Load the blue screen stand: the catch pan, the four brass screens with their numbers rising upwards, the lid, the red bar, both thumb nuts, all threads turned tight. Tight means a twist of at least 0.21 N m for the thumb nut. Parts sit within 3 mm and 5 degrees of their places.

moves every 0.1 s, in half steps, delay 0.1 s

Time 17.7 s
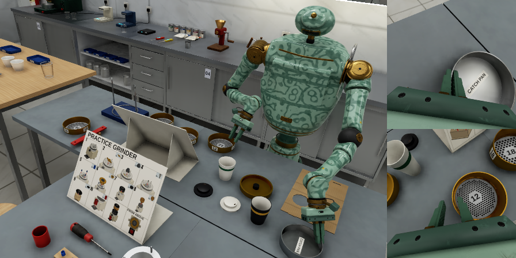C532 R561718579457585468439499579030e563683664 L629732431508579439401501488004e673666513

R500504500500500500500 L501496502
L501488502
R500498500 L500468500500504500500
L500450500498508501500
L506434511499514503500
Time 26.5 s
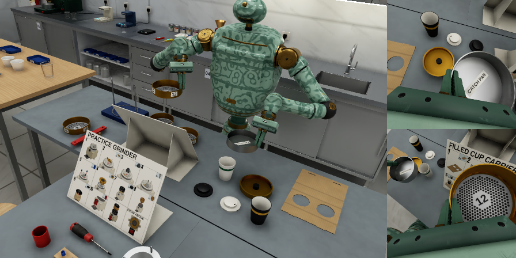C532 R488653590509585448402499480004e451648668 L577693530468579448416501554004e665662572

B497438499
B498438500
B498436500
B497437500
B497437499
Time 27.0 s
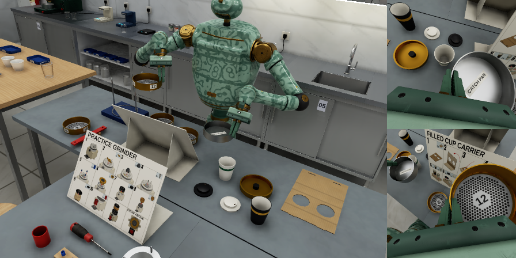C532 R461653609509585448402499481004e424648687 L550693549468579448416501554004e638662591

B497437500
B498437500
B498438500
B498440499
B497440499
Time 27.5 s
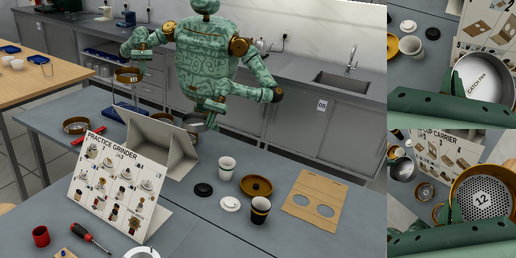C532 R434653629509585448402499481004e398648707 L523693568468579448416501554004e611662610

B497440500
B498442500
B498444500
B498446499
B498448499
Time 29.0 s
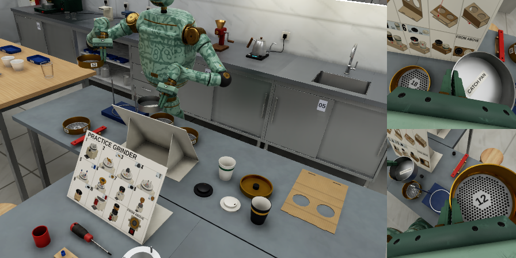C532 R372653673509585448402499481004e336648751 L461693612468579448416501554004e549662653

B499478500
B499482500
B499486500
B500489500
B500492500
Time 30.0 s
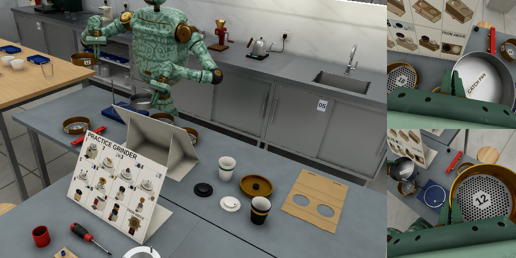C532 R362653680509585448402499481004e325648759 L450693620468579448416501554004e539662661

hold
hold
hold
L496490500
L486480499500498500500
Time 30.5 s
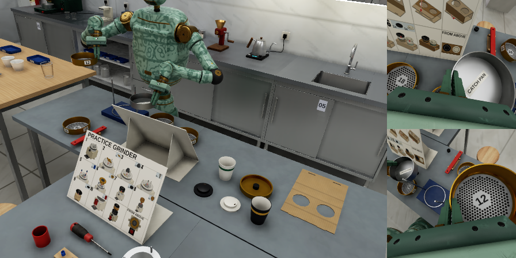C532 R362653680509585448402499481004e325648758 L450693620468579448416501554004e539662661

L470464496500494500500
L458450493500490500500
L445434491500488500500
L437424489500488500500e389516458
L432418487501486502500e380504458
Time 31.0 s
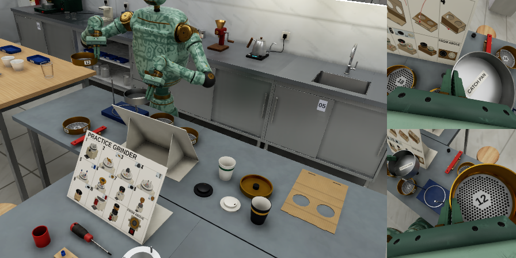C532 R362653680509585448402499481004e325648758 L442683618472579446413502549004e525665654

L431418490499486503500e380488458
L434432500498486501500e396472459
L438452511498486501500e418454458
L443480529500486500500e440446460
L446506547501486502500e451446468
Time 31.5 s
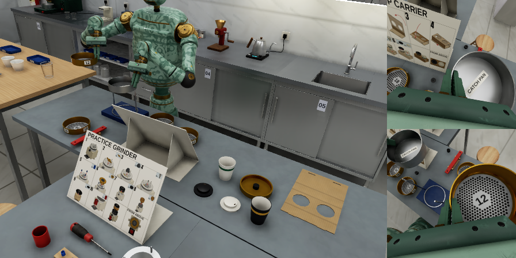C532 R362653680509585448402499481004e325648758 L422664617480579442407503536004e493658641

L453534564501486502500e455452476
L457550576503486501500e451452481
L462560582502486499500e444452485
L470562580503488501500e439454492
L485566577503488501500e443456495
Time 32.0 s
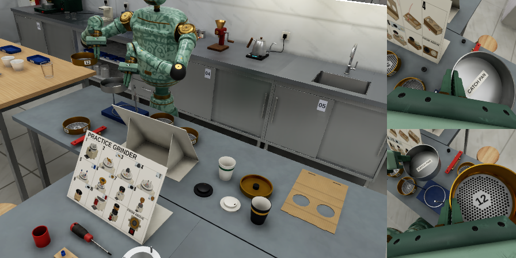C532 R362653680509585448402499481004e326648759 L410676635489579439403504523004e479645636

L503570573503486501500e445460500
L519574569502486499500e454476507
L531576570502486499500e458494514
L537580569502486499500e459504517
L538578566502486499500e465520524
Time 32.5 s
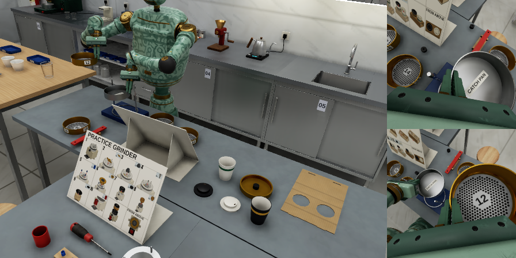C532 R362653680509585448402499481004e325648758 L414695653497579438401505511004e467640638

L539576563502486499500e471536530
L537572564502486499500e474544532
L530560552503490501500
L521548539503492501500
L513532525
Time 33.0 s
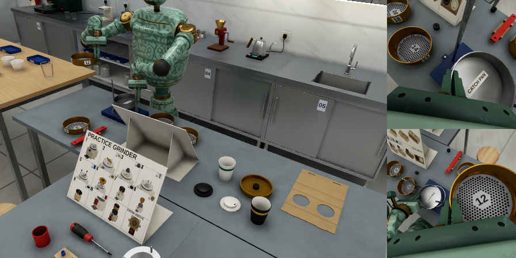C532 R362653680509585448402499481004e325648758 L422713667504579439400505501004e461648645

L508516514500498500500
L503506505
L501502502
hold
hold
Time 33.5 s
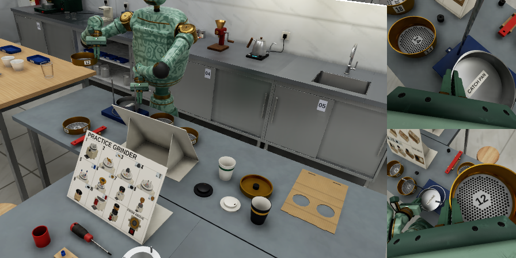C532 R362653680509585448402499481004e325648758 L424718670506579439400506498004e460652647

L498502492
L492504481
L487508471500498500500
L485510467
L489512476500500500500
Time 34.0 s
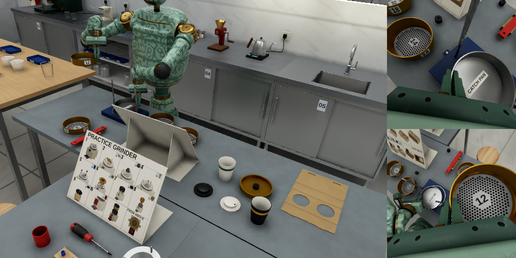C532 R362653680509585448402499481004e325648758 L422720666507579440400507498004e462652647

L492510489
L494508497
L494506501
L496504502499500503500
L498504501499500503500
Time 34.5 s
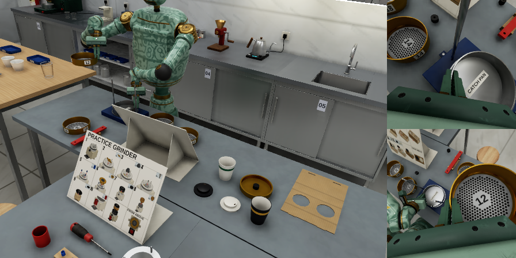C532 R362653680509585448402499481004e325648758 L420722663506579439400506498004e464654647

L503506501500500504500
L503508501501500506500
L503506501500500504500
L503504501499500503500
hold
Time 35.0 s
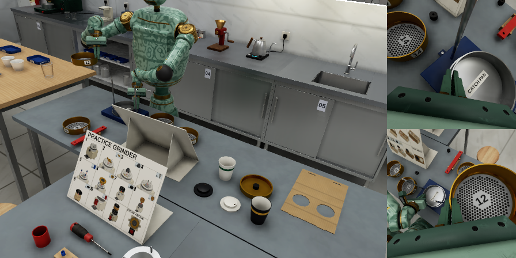C532 R362653680509585448402499481004e325648758 L420724663502579439400501498004e465656647

L503502501501500502500
hold
hold
R506504494 L500500500502500499518
R513512486
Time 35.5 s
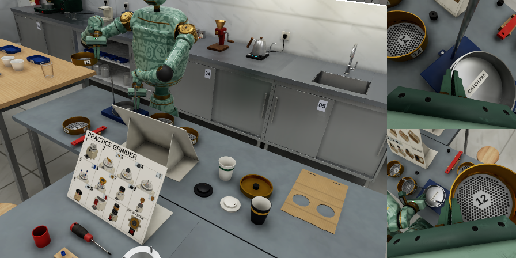C532 R362653680509585448402499481004e325648758 L420724663502579439400501498007e466656647

R523524471500500500500 L500496500
R533534460 L503490501
R546548446499498498500 L501480502
R554556436499498498500e557556446 L502470499
R558560435499498498500e564556447 L504458495500504500500
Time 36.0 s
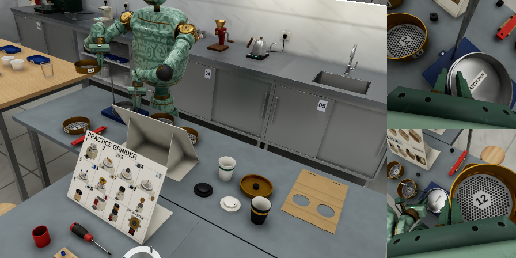C532 R370663670511585449402500480004e331655750 L420722663502579439400501498022e466655646

R561560437499498498500e566550453 L514450492502510499500
R569562447e566546462 L529452487504518500500
R575560457499500498500e565542469 L544462481504524500508
R582558471499500498500e563540477 L564484475504528500500
R587560480501498497500e564538484 L575502471506532499500
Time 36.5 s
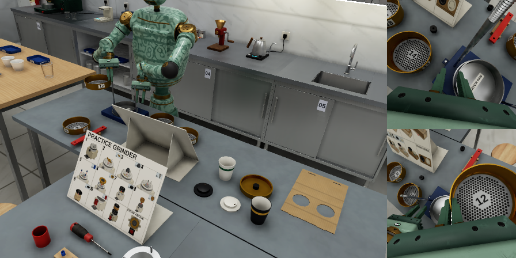C532 R390681655514585449402503479004e352670738 L429711659492582443401501516030e479647637

R587560489 L576520472506532499500
R588560498499498498500 L568528474504528500500
R580560513499498498500 L551528481504520500500
R569560531501498497500 L535524488502514499500
R558560548e530536543 L517516493502508499500
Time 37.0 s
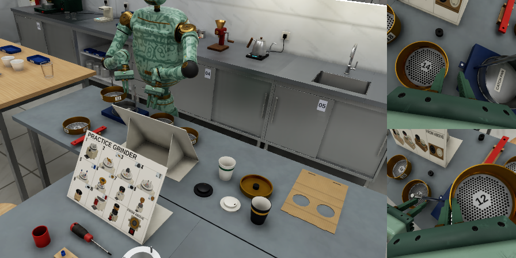C532 R409696655516585450403504477004e363677737 L444717653480584450407500536030e501643634

R549558560499498498500e523536556 L505510497
R537548555499498498500
R527538545
R517526527502500499500
R509518516
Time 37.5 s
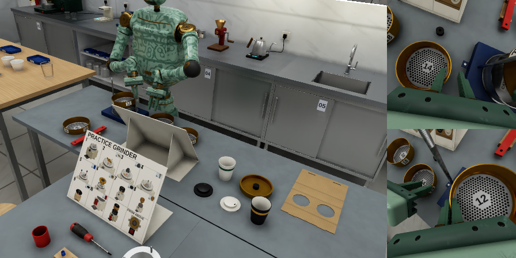C532 R420709668518585450403506476004e368684749 L445718653480584450408500539030e504642634

hold
R499502503
hold
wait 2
R500502500 L500506496
R499506498 L496516488
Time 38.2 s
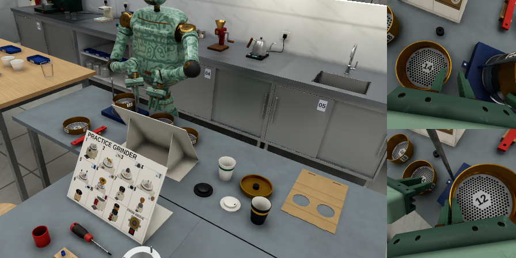C532 R420711669518585451403507476004e368685751 L445719653480584450408500538030e504642634

R497512499 L494532485
R497514499 L494542485
R497512499 L496544488
R496510497 L498542496
R495506498499500503500 L500532500
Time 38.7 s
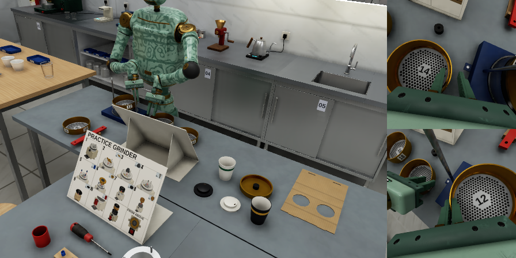C532 R420714668519585451403507476004e367685751 L444728649480584450408500538030e502646635

R495504498 L500518500500500500470
R497504499497500504500 L501508502
R498508501498500505500
R499510503498500508500
R501510502498500508500
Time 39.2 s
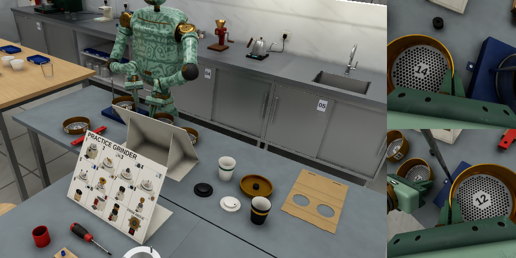C532 R419716668517585450403505476004e367685752 L444732649480584450408500539003e501647636

R503508501498500508500 L500494500
R503506501 L502488499
R501502502499500503500 L509476491
L519464481
L535454463e561464494
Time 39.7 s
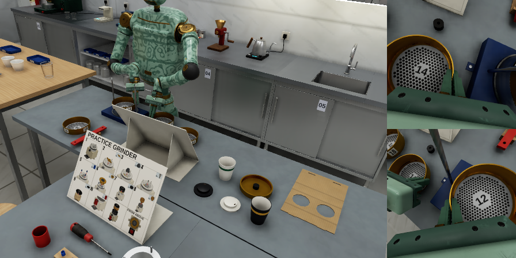C532 R419718668512585449403500476004e368685752 L445730648479585451408500539003e503646635

L548450446e584452500
L560452434e597442507
L566452425e609442521
L572454422e611446533
L574452419497500499500e602444540
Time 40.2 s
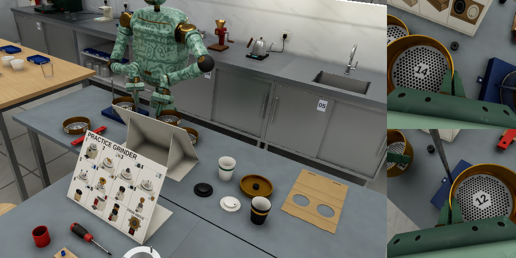C532 R419718668513585449403500475004e368685752 L457718634479585451408500539003e525633636

L572454422
L574458426
L578472435
L582486449
L573494476
